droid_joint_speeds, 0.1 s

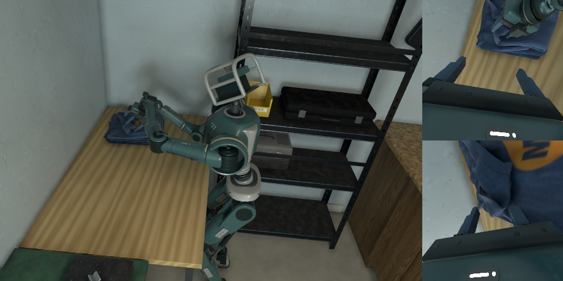R joints 26 19 10 90 29 -75 -109, 611 -361 896, 71 13 -69, -68 -12 -72, 60. L joints 89 -9 -80 66 64 -65 -11, 543 -213 1043, 45 -44 -78, -89 -13 -44, 110. Torso joints 391. Base. Camera 136 1404 2025, -1 -83 -55, -99 -5 9

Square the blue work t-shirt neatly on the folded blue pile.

[0.09, 0.00, -0.03, -0.11, -0.01, 0.02, 0.00, 0.45, 0.00, 0.00, 0.00, 0.00, 0.00, 0.00, 0.00, 0.00, 0.000, 0.000, 0.000, 0.00]
